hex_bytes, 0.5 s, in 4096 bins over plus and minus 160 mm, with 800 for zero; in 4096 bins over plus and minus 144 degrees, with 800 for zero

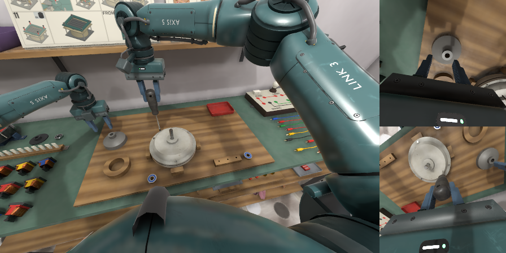R -132 238 386, 0 100 0, -100 0 0, 33. L -387 397 400, 0 100 1, 95 0 30, 50. Base. Camera 517, 0 70 71, 100 0 0

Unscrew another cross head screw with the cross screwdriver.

8639888557FF802AE6C938008008008008008008BB800800800
